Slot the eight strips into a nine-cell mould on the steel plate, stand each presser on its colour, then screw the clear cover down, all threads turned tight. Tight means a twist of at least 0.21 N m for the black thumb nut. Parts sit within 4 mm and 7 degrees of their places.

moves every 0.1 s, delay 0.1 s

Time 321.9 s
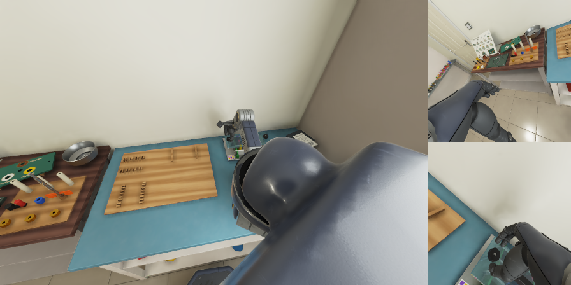C544 R522648413500600500473500596042t515518624i524576626m506576625r490541566l479540559e543622317 L376580201500600500579500438096t515512623i521394624m504394625r487393622l472396602e419582134 E448544

R501505499500500500500
hold
hold
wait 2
R501500500
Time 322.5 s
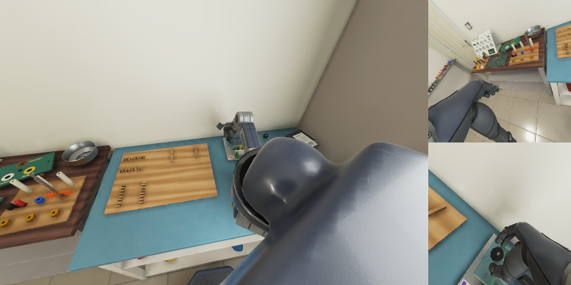C544 R522650413500600500473500596042t515518624i524576626m506576625r490541566l479540559e544622316 L376579201500600500579500438096t515512623i521394624m504394625r487393622l472396602e419582134 E448544

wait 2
Rt500501500i500497500m500498500
R502500499t500505499i499497499
R503500499t501518497i499491498m500492498r500500498l500500499
Rt500504500i500495500m501495500r500499500l500500501
Rt500496501m501496501
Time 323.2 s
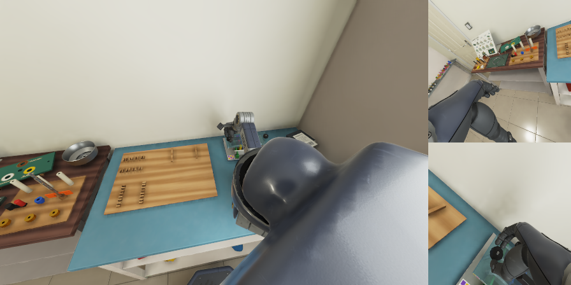C544 R523650413500600500473500596028t515526623i523569624m506570624r490541565l479540559e544622316 L376579201500600500579500438096t515512623i521394624m504394625r487393622l472396602e419582134 E448544

R500499500i500498501m500497501r500500501
Ri500496500m500495500
Ri500495500m500494500
Ri500495500m500495500
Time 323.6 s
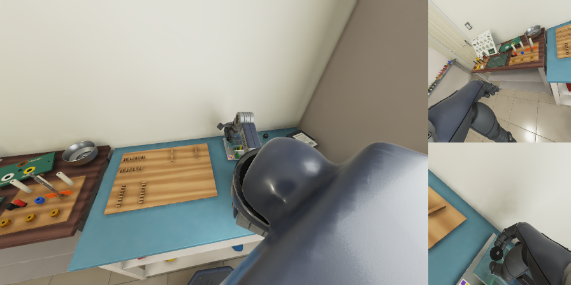C544 R522650413500600500473500596029t515521624i524566625m506565625r490540566l479540560e544622316 L376579201500600500579500438096t515512623i521394624m504394625r487393622l472396602e419582134 E448544

Rt501509499i499496499m500496499l500500499
Rt502525494i498489496m499490495r500500497l500500498
Rt504537486i497483493m499483491l501500497
Rt504538483i497480492m499482490r500500497
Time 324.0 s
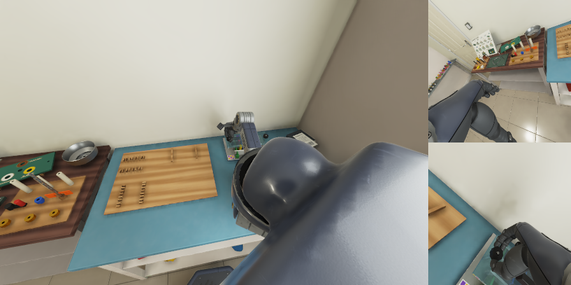C544 R522650413500600500473500596022t515526624i523564625m506563625r490540565l478540559e544622316 L376579201500600500579500438096t515512623i521394624m504394625r487393622l472396602e419582134 E448544

R501499499500501500500t505538483i497478492m499480490r500500497l501501497
R501499499500505500500r500500497
R500499499500510500500i498478491r500500497l500500498
R500499499500516500500r500500497l500500498
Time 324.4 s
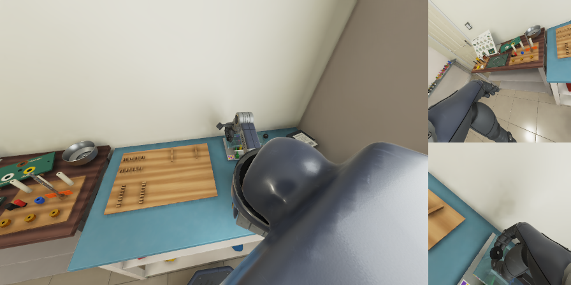C544 R523650413500600500476500597021t514527624i523564625m507563625r490540561l479540555e543622316 L376579201500600500579500438096t515512623i521394624m504394625r487393622l472396602e419582134 E448544

R500499499500521500500
R500499498500523500500t508538483i496479492r500501497l500501498
R500499498500523500500
R501499499500523500500t513537483m498479489l500501498
